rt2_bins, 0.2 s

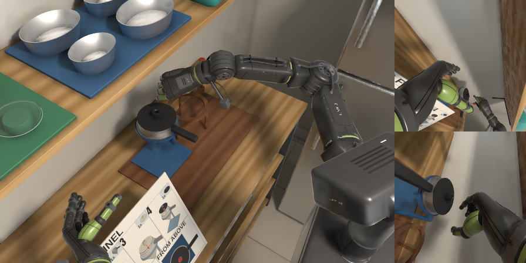R 611 -302 296, 59 -35 -73, 51 86 1, 34, tips 15 13 124, 15 81 125, 6 43 74, -10 40 66, -21 39 59. L 527 139 385, 25 -96 11, -88 -18 43, 96, tips 15 12 123, 21 -106 124, 4 -106 125, -13 -107 122, -28 -104 102. Base. Camera 171 392 1060, 28 -59 -76, -89 -46 3

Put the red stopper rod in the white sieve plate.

0 128 92 126 113 112 113 164 128 128 128 128 128 128 128 128 128 128 128 128 128 128 128 128 127 128 128 128 128 0 128 128 128 128 128 128 128 128 128 128 128 128 128 128 128 128 128 128
